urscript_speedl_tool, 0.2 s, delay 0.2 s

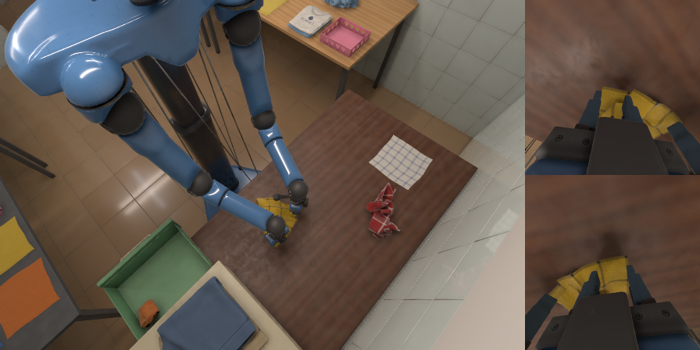R -33 1186 245, 0 100 0, -77 0 -64, 50. L 57 1189 385, 0 100 0, -25 0 -97, 40. Base. Camera 1232, -8 90 42, 100 8 0

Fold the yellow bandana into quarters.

speedl(in_tool([0.000, -0.001, 0.006, 0.00, 0.00, 0.00]), a=5) # right
rq_move(120) # right
speedl(in_tool([0.001, 0.000, 0.005, 0.00, 0.00, 0.00]), a=5) # left
rq_move(147) # left
set_base([0.000, 0.000, 0.00])
